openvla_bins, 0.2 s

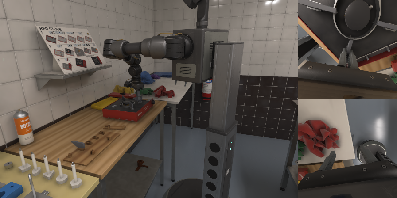R 284 -135 1685, -6 90 44, 93 20 -29, 76. L -75 -6 1389, 10 94 33, -42 -26 87, 7. Camera 513, -2 -95 -30

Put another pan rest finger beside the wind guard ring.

128 128 128 128 128 128 176 128 131 129 128 128 128 1
